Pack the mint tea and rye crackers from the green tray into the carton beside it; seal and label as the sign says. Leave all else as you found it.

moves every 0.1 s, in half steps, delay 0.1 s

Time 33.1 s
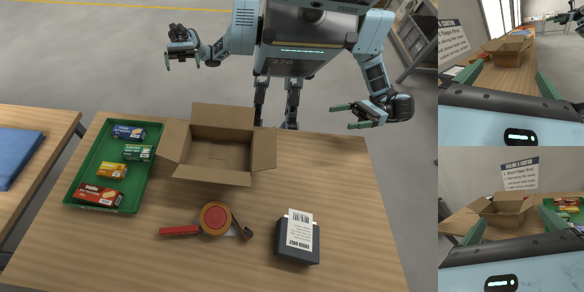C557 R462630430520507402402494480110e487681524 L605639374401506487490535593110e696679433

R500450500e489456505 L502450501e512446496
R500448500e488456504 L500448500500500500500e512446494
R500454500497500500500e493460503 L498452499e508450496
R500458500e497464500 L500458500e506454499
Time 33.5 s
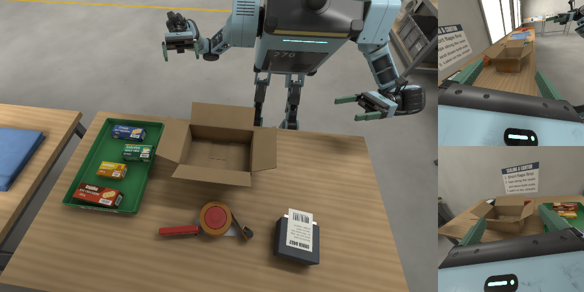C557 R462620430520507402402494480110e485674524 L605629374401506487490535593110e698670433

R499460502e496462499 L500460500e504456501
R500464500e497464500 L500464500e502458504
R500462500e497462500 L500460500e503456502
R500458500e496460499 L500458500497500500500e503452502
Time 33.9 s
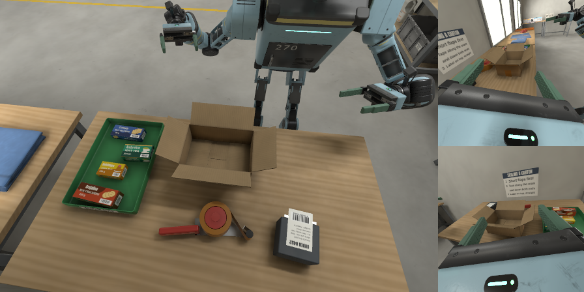C557 R462612430520506402402494480110e484666525 L605621374401506487490535593110e699661433

R500462500e498462499 L501462498e504454505
R500462500e497460500 L501462498500500500500e504454505
R500466500e499462502 L500468500e503456507
R498478499503500500500e507468500 L500480500503500500500e501460513
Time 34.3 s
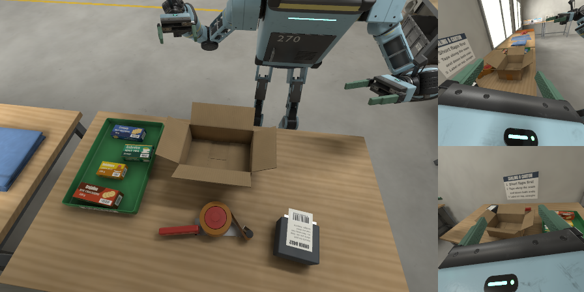C557 R462602430520506402402494480110e483655525 L605611374401506487490536593110e700648434

Re509482501 L500496500e501478513
L500504500
hold
R500496500
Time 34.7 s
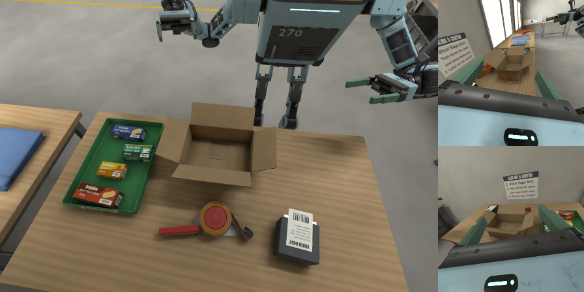C557 R461601430520507402402494480110e484653525 L605611374401506487490535593110e700645435

hold
hold
B502498500
L500498500 B505494500
B509489499
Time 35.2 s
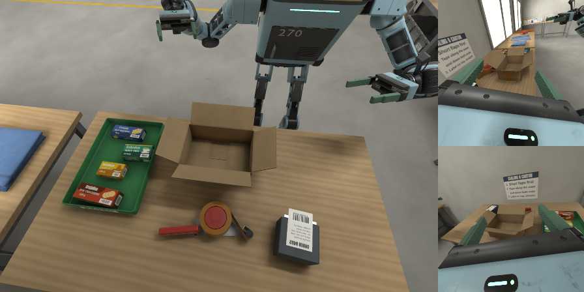C557 R461601430520507402402494480110e484653525 L605611374401506487490535593110e700645435

R497502498 B512484499
B516479499
B519475499
B522472499
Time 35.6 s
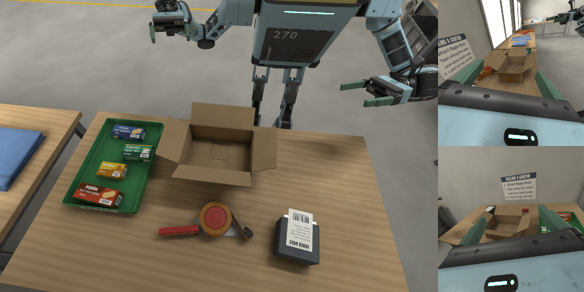C557 R453601425519507402402494480110e474653519 L597611368401506487490535593110e689645428

B524469499
B525467499
B527465498
B528464498
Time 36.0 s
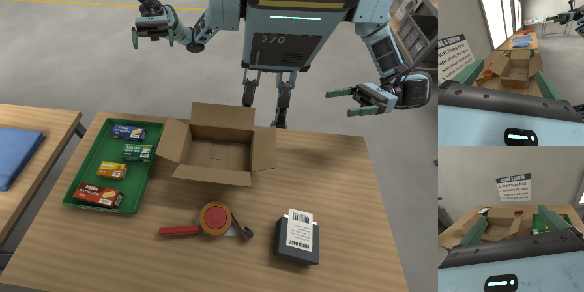C557 R438601417519507402402494481110e459653510 L581611359401506488491535593110e674645418

B529463498
B529463499
B528464499
B527466499
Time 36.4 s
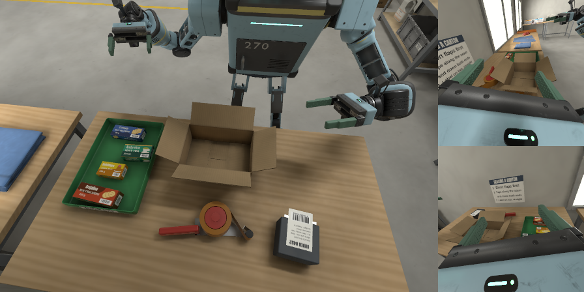C557 R422601408519507402402494481110e445653502 L565611350401506488491535593110e660645410

B526467498
B524469498
B521472499
B518476499
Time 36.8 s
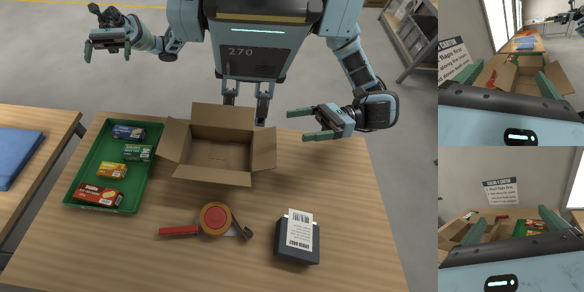C557 R404601398518507402402494481110e427653491 L547611339401506489492535593110e641645398

B515480499
B512484499
B509489500
B505494500
